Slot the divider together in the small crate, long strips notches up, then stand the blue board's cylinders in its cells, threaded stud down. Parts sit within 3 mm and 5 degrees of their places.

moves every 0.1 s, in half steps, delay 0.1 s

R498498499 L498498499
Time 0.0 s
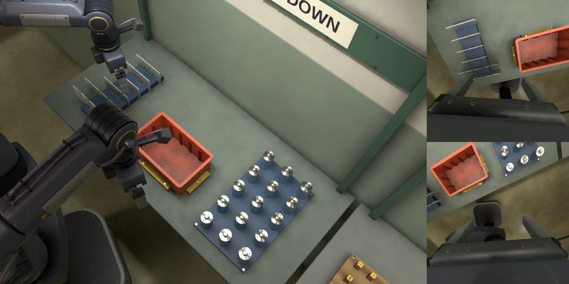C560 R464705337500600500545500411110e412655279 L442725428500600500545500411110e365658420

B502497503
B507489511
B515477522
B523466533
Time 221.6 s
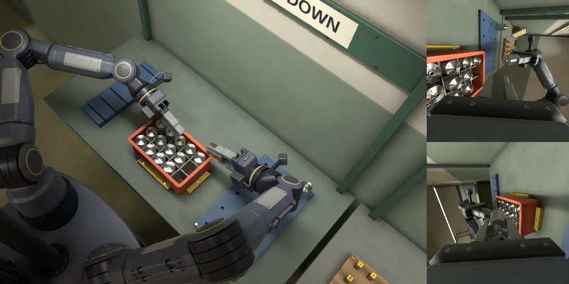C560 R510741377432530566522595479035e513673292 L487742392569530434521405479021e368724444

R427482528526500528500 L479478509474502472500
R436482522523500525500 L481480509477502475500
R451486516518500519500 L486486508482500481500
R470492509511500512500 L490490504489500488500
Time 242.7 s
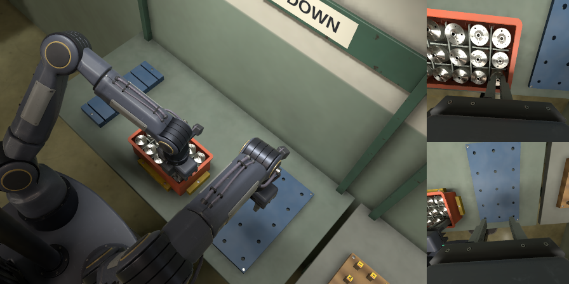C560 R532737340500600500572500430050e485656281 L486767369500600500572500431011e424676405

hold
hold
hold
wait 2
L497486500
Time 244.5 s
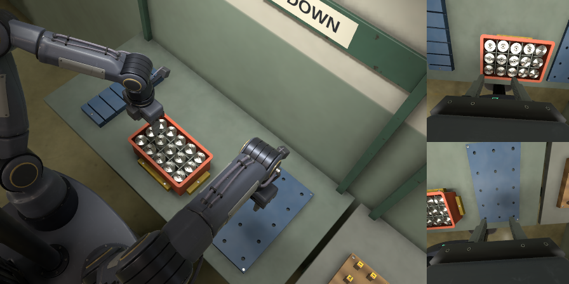C560 R532737340500600500572500430050e485656281 L460741402500600500572500431060e384663407

L426486590
L426486590
L426486590
L430488583e459496483
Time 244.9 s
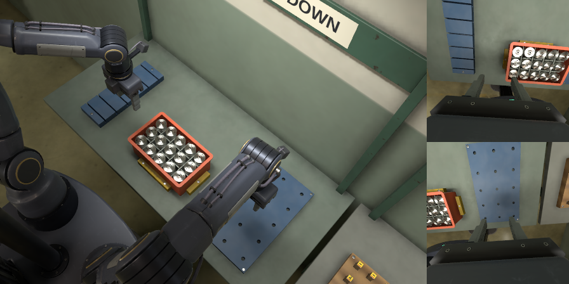C560 R532737340500600500572500430050e485656281 L446738421500600500572500431060e372660402

L436488578e466498488
L452492557
L469494535
L484496515
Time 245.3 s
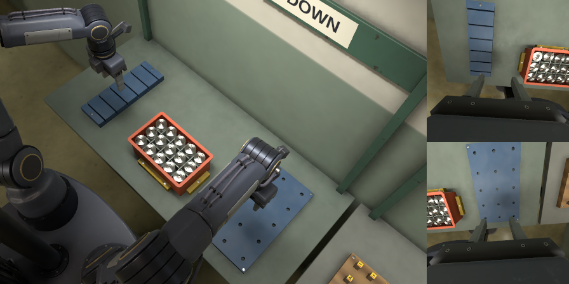C560 R532737340500600500572500430050e485656281 L435737433500600500572500431060e367660400

hold
hold
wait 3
L500500497
hold
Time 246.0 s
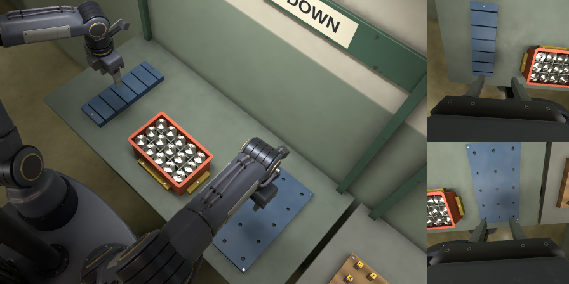C560 R532737340500600500572500430050e485656281 L435737434500600500572500431060e367660400

hold
hold
hold
hold
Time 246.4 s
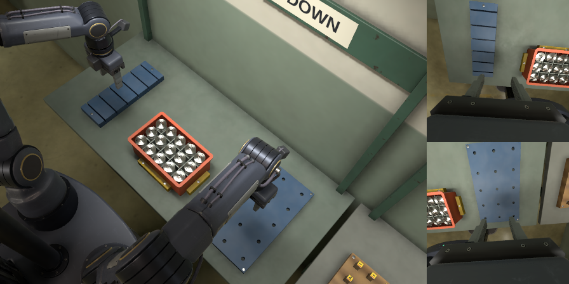C560 R532737340500600500572500430050e485656281 L435737434500600500572500431060e367660400

hold
hold
hold
hold
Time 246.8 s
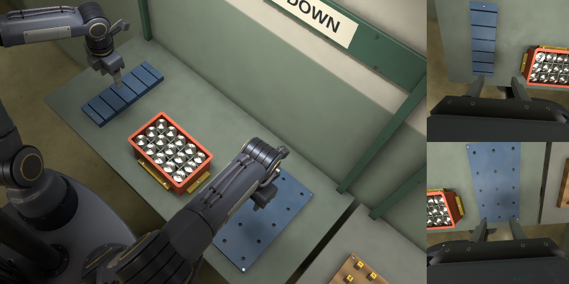C560 R532737340500600500572500430050e485656281 L435737434500600500572500431060e367660400

done
